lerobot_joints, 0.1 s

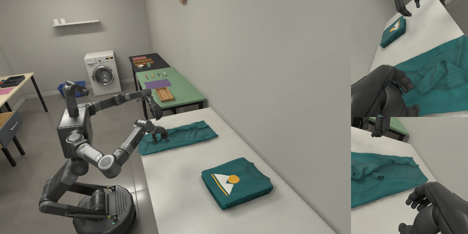R joints 91 59 -69 102 85 -65 8, 545 -230 992, 7 5 -100, 81 57 9, 40, tips 15 20 124, 21 74 125, 4 74 125, -13 75 122, -28 77 109. L joints 88 34 -65 77 95 -73 -32, 590 120 962, 5 0 -100, -34 94 -2, 33, tips 15 -23 124, 21 -71 125, 4 -71 125, -12 -72 122, -28 -73 109. Torso joints 224. Base. Camera 366 -1376 1817, 22 84 -50, 95 -29 -7
{"right_j1.pos": 90.8, "right_j2.pos": 58.7, "right_j3.pos": -68.5, "right_j4.pos": 101.9, "right_j5.pos": 85.1, "right_j6.pos": -65.5, "right_j7.pos": 8.0, "right_grip.pos": 41, "right_thumb_x.pos": 14.9, "right_thumb_y.pos": 19.6, "right_thumb_z.pos": 124.2, "right_index_x.pos": 20.9, "right_index_y.pos": 74.2, "right_index_z.pos": 125.4, "right_middle_x.pos": 3.7, "right_middle_y.pos": 74.4, "right_middle_z.pos": 125.3, "right_ring_x.pos": -12.6, "right_ring_y.pos": 74.9, "right_ring_z.pos": 121.7, "right_little_x.pos": -27.8, "right_little_y.pos": 76.6, "right_little_z.pos": 109.3, "left_j1.pos": 88.0, "left_j2.pos": 34.2, "left_j3.pos": -65.2, "left_j4.pos": 76.9, "left_j5.pos": 95.4, "left_j6.pos": -73.5, "left_j7.pos": -31.6, "left_grip.pos": 35, "left_thumb_x.pos": 14.8, "left_thumb_y.pos": -22.6, "left_thumb_z.pos": 124.5, "left_index_x.pos": 21.0, "left_index_y.pos": -70.9, "left_index_z.pos": 125.4, "left_middle_x.pos": 4.1, "left_middle_y.pos": -71.2, "left_middle_z.pos": 125.3, "left_ring_x.pos": -12.4, "left_ring_y.pos": -71.6, "left_ring_z.pos": 121.8, "left_little_x.pos": -27.9, "left_little_y.pos": -73.2, "left_little_z.pos": 109.1, "t1.pos": 224.4, "forward.pos": 0.0, "left.pos": 0.0, "turn_left.pos": 0.0}

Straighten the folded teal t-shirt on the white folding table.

{"right_j1.pos": 90.8, "right_j2.pos": 58.7, "right_j3.pos": -68.5, "right_j4.pos": 102.0, "right_j5.pos": 85.1, "right_j6.pos": -65.6, "right_j7.pos": 8.1, "right_grip.pos": 41, "right_thumb_x.pos": 15.1, "right_thumb_y.pos": 19.3, "right_thumb_z.pos": 124.3, "right_index_x.pos": 20.9, "right_index_y.pos": 74.3, "right_index_z.pos": 125.4, "right_middle_x.pos": 3.7, "right_middle_y.pos": 74.0, "right_middle_z.pos": 125.2, "right_ring_x.pos": -12.5, "right_ring_y.pos": 74.9, "right_ring_z.pos": 121.7, "right_little_x.pos": -27.8, "right_little_y.pos": 76.8, "right_little_z.pos": 109.3, "left_j1.pos": 85.9, "left_j2.pos": 35.1, "left_j3.pos": -64.9, "left_j4.pos": 79.8, "left_j5.pos": 94.3, "left_j6.pos": -70.2, "left_j7.pos": -29.7, "left_grip.pos": 35, "left_thumb_x.pos": 15.0, "left_thumb_y.pos": -22.7, "left_thumb_z.pos": 124.4, "left_index_x.pos": 20.9, "left_index_y.pos": -71.0, "left_index_z.pos": 125.4, "left_middle_x.pos": 4.1, "left_middle_y.pos": -71.3, "left_middle_z.pos": 125.3, "left_ring_x.pos": -12.3, "left_ring_y.pos": -71.7, "left_ring_z.pos": 121.8, "left_little_x.pos": -27.9, "left_little_y.pos": -73.4, "left_little_z.pos": 109.1, "t1.pos": 224.4, "forward.pos": 0.2, "left.pos": 0.0, "turn_left.pos": 0.0}
